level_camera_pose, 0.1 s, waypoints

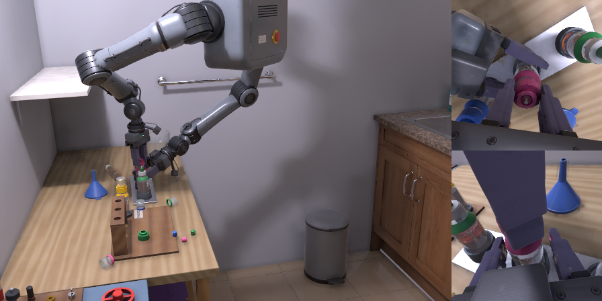R -361 655 1709, -69 37 -62, -66 0 75, 60. L -357 596 1710, 1 100 0, -47 0 -88, 34. Base. Camera 717, -1 31 95, 100 3 0
R410664677431537438434500575060 L411649678501600500453500412034 B500500500

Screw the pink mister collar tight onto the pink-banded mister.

R410664677430538439434500575020 L411650677500600500453500412000
